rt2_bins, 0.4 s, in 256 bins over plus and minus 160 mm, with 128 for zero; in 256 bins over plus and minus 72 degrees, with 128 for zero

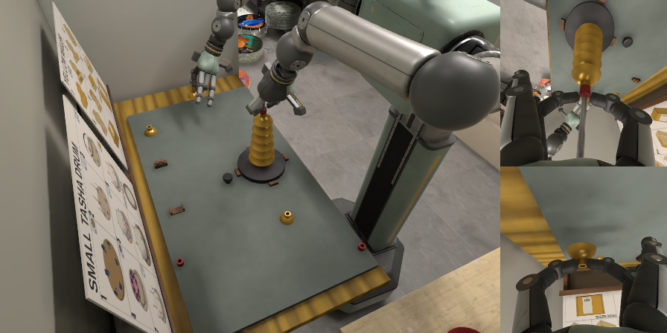R 571 -383 978, 52 9 -85, -10 99 4, 10, tips 0 -17 129, 23 89 140, 0 11 130, -23 90 139. L 450 -32 1121, 8 -42 -91, 96 27 -4, 13, tips 0 18 129, 23 -86 142, 0 -13 131, -23 -79 144. Base. Camera 731 629 1680, -23 -63 -74, -94 34 0

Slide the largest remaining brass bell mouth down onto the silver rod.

0 111 175 186 128 128 153 255 128 129 127 128 124 130 128 126 127 128 125 130 121 169 133 128 128 130 204 128 131 128 128 120 121 128 125 128 128 116 121 128 128 128
